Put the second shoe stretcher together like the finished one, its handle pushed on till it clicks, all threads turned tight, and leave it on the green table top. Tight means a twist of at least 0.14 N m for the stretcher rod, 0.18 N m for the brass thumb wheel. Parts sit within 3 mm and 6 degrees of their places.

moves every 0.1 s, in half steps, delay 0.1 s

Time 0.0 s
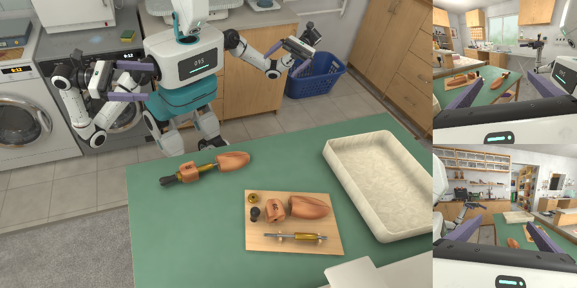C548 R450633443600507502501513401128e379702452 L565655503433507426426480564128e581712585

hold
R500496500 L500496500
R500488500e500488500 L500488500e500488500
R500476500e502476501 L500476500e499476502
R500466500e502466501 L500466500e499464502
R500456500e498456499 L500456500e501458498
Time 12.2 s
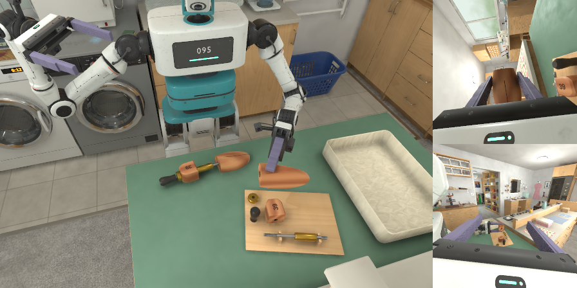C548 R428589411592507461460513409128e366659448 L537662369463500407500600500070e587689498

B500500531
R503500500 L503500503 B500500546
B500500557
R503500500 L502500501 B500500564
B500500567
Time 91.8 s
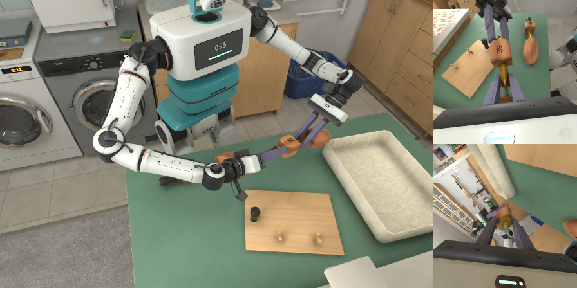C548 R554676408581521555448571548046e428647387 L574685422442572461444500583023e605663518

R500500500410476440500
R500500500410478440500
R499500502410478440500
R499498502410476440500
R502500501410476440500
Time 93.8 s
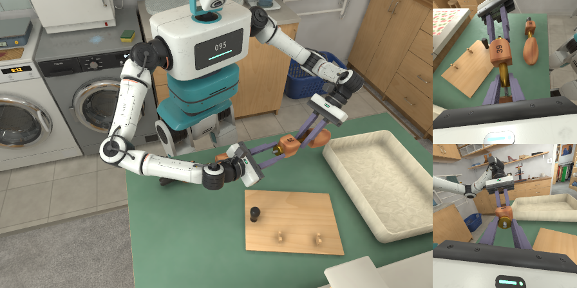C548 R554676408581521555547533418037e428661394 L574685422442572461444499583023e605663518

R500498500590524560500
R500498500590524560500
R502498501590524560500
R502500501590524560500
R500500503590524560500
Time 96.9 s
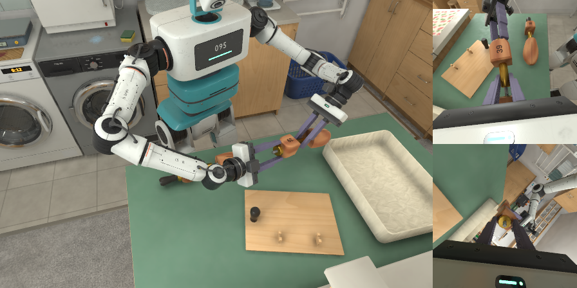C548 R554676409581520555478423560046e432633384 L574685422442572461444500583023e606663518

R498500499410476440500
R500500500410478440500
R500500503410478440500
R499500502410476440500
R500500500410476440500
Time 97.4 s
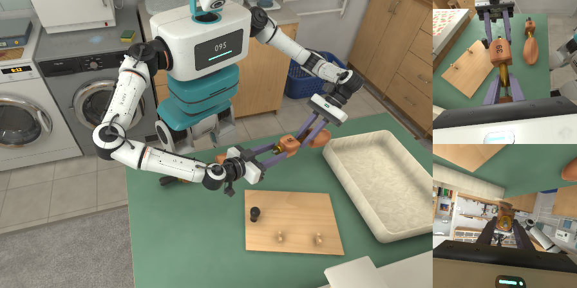C548 R554676408581521555442507581046e429641386 L574685422442572461444500583023e606663518

R500500500410478440500
R500498500410478440500
R500498500410478440500
R499500502412476441500
R499500502412476441500
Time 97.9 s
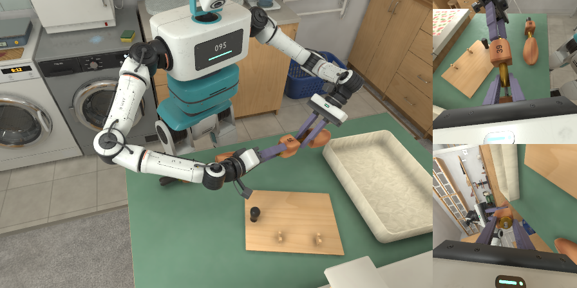C548 R554676408581521555466593514046e427650388 L574685422442572461444500583023e606663518

R500500500411478438500e500524510
R500500500411476438500
R500498500410476440500
R500500500410478440500
R499500502410478440500
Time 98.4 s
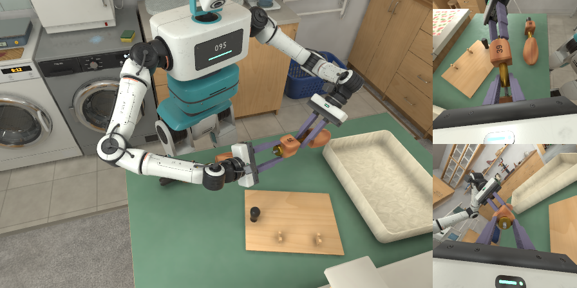C548 R554676408581521555520578441046e428657392 L574685422442572461444500583023e606663518

R499498502410478440500
R502498501412476441500
R500500500438484459500
R500500500475494483460
R499500502495498496460
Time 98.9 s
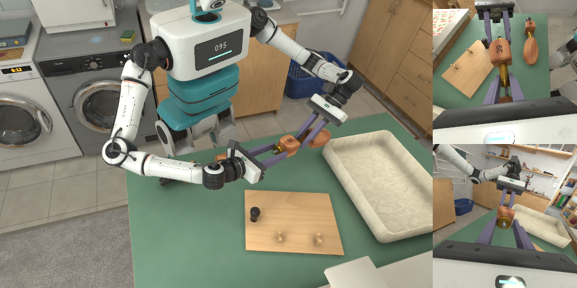C548 R554676408581521555558486420046e428664395 L574685422442572461444500583023e606663518

R499498502500500500460
R500498500
R500500500
R501500498500500500490
R500500500502500501490
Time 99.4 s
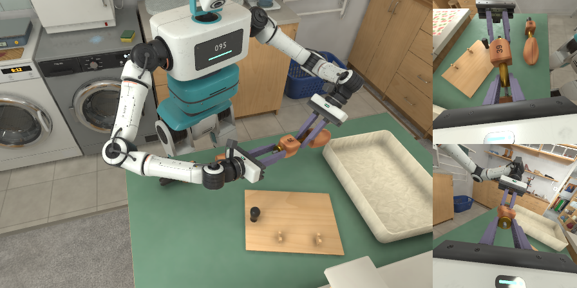C548 R554676409581521555558484420037e428664395 L574685422442572461444500583023e606663518

R500500500529508518490
R500500500566518543500
R500498500585522557500e495468483
R500498500590524560500
R500500500592524562500
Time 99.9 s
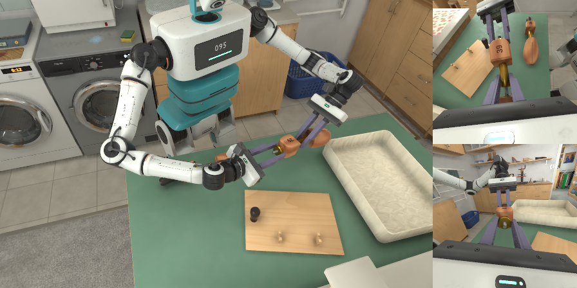C548 R554676409581521555551523417037e428661393 L574685422442572461444499583023e606663518

R500500500592524562500
R500500500592524562500
R500500500592524562500
R500498503592524562500
R500498503590524560500
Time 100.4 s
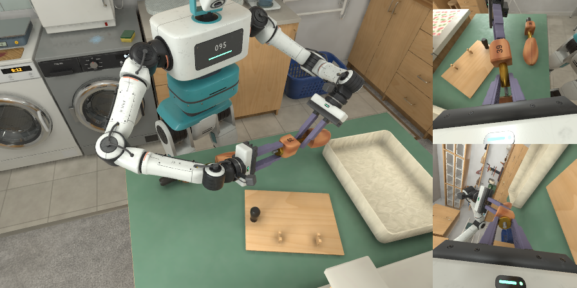C548 R554677408581521555490597478037e427653390 L574685422442572461444500583023e605663518

R500498503590522560500
R500498500592522562500
R502498501592524562500e507466488
R500498503592524562500
R500498503590522560500
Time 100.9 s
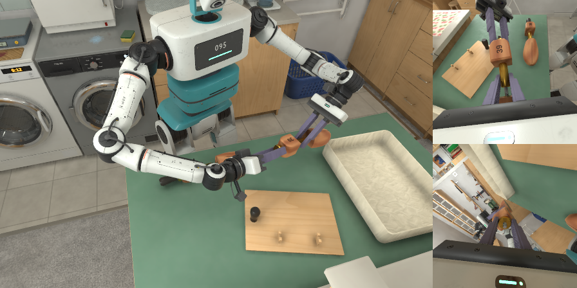C548 R554677408581521555446565554037e428645387 L574684422442571461444500583023e605663518

R500498500590522560500
R502498501593524560500
R502498501592524562500
R502498501590522560500
R500498500590522560500
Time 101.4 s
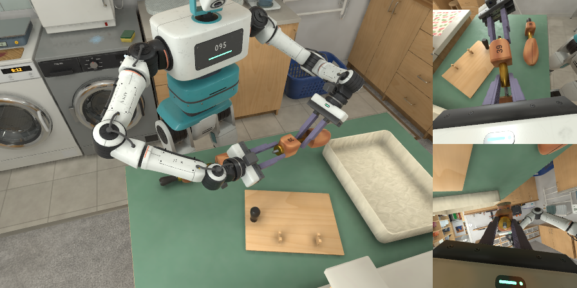C548 R554677409581521555458456579037e430637385 L574684422442571461444500583023e605663518

R500498500582522554500
R500498500569518546500
R501498498553514536500e514476496
R501498498543510527500
R500500500526506516500
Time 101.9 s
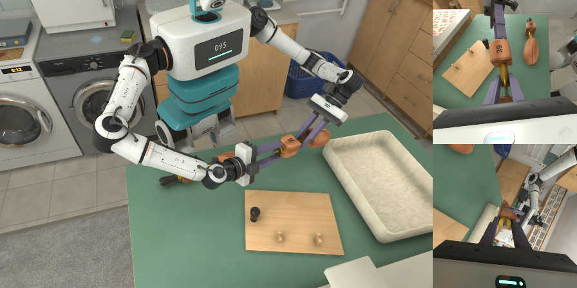C548 R554676409581521555501406534037e433630383 L574685422442571461443499582023e605663518

R500500500511504506500
hold
R501498498
R501498498502500501515
hold
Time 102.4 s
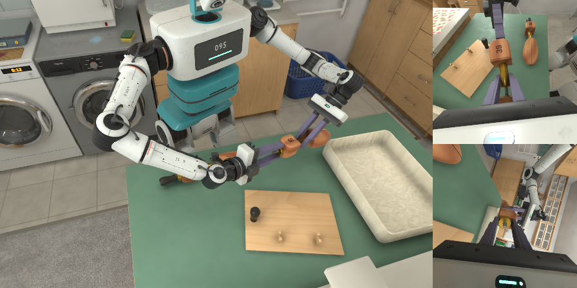C548 R554676409581521555512403519037e434629383 L574685422442572462444498583023e605663518

hold
hold
hold
hold
hold
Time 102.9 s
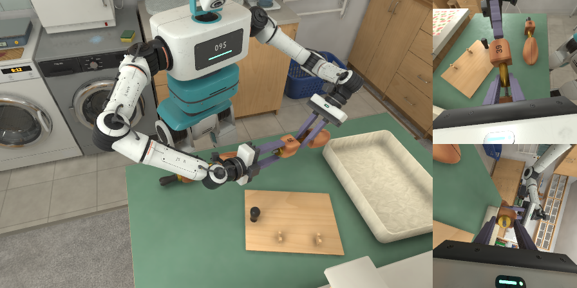C548 R555676409581521555513403518052e434628383 L574685422442572462444500583023e605663518

R494500498492498494500
R489498494480496486500
R479494488460490473500
R467492481440484459496
R461494468429482455500 L500488500497500500500
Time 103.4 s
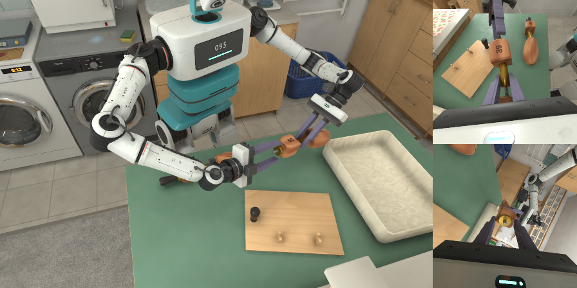C548 R552676407581521555500406534052e431630384 L574685422442572461444500583023e605663518

R459498459425480459500 L500480500495498496500
R457512442426482473500 L500474500494498495500
R458528425431484490500 L502472501495500496500
R458538412435484501500 L503480500497500497500
R459544405438484509500
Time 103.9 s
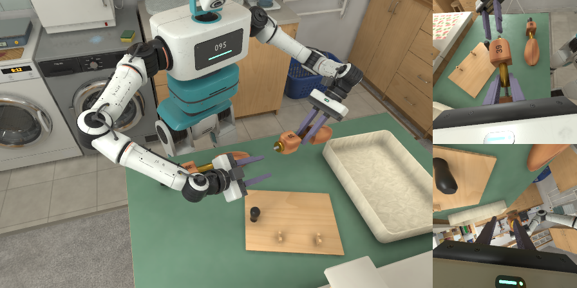C548 R540679390578537551465459584048e423629385 L574680422445573458444505582023e606661519

R459544405443484513500 L500496500
R461542409446482513500
R468532428457484511500
R480520452472490508500
R489512476485494506500
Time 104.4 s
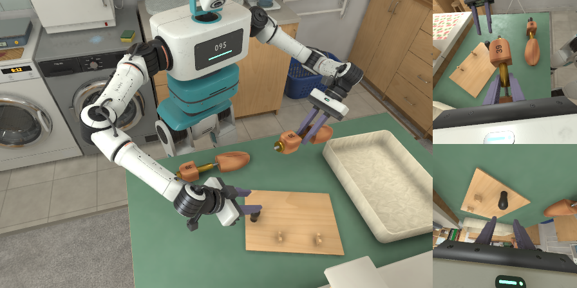C548 R530690367566566537453497588048e427624384 L574680422446573458443505582023e607661519

hold
hold
hold
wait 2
L502494501
hold
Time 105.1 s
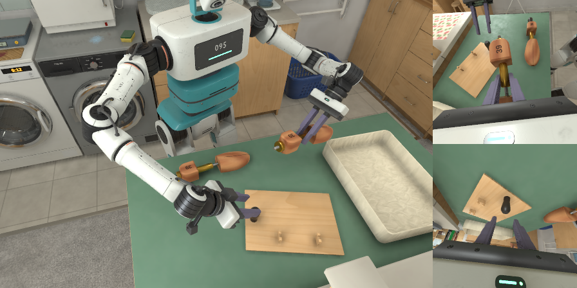C548 R529691365564568536451500587048e428623384 L574679422446573458443505582023e607661519

hold
hold
R503512503
R509526505e513506497
R516542508e521512496
R520554511500502500500
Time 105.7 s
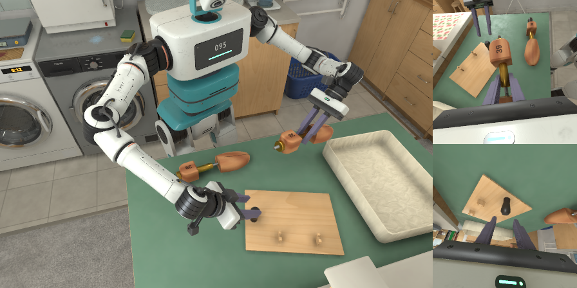C548 R530693365564568536451500587048e429624384 L574679422446573458443505582023e607661519

R518550510
R513534506
R509522505 L499494502
R506512502500500500460
R502504501500500500460
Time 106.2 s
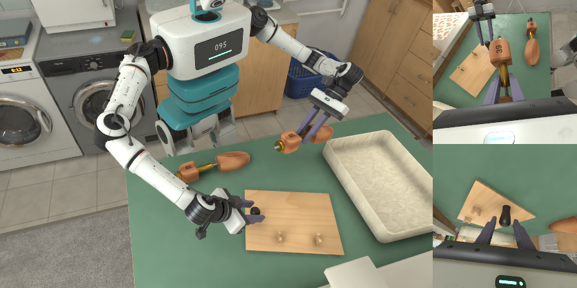C548 R534705367564568535452500587048e434629383 L574679422446573458443505582023e607661519

R499500502500500500460
R499500502500500500460
hold
hold
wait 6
R500494500
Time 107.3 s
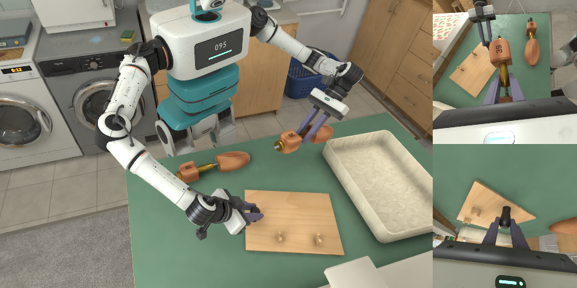C548 R534705367564568535452500587030e435629383 L574679422446573458443505582023e607661519

R500484500
R500468500
R499458502498498499500
R498454506488488496500
R498456512475474490500
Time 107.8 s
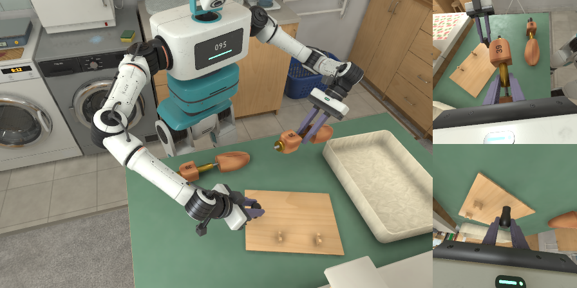C548 R534698368564568535450502587030e433626383 L574679422446573458443505582023e607661519

R499460517460456483500
R497466523448442478500
R496470527442432476500
R496468527439428474500
R496468527439426474500
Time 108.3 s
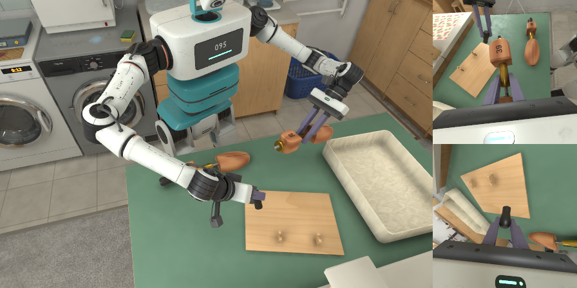C548 R534688373559573535421545541030e429622384 L574679422446573458443505582023e607661519

R496470527439424474500
R496472527439422474500e493488502
R496472527441420475500e496486502
R496470527442420476500
R497470529445420476500
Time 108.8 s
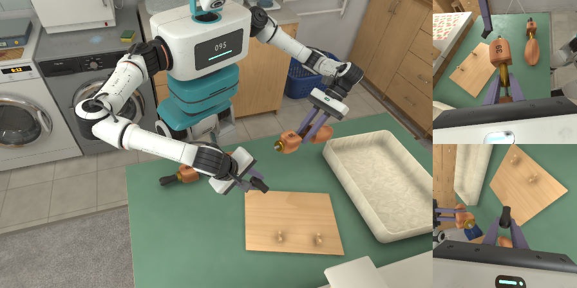C548 R533680381553578533440562449030e426619384 L574679422446573458443505582023e607661519

R496470530445418476500
R494470529446416477500
R496470527449416477500
R497470529451416478500e508488499
R500474528457424480500e511486499
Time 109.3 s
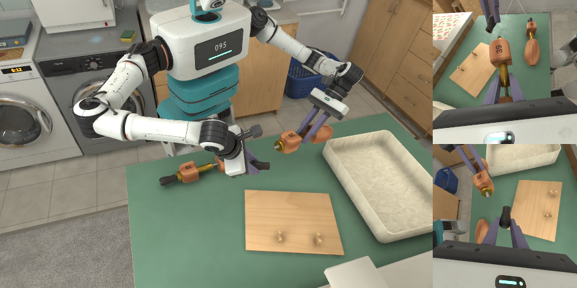C548 R531672389546583531515527405030e426618384 L574679422446573458443505582023e607661519

R505480525464436484500
R515490525478458489500
R524498525489478494500
R523504519
R518504512498498499500
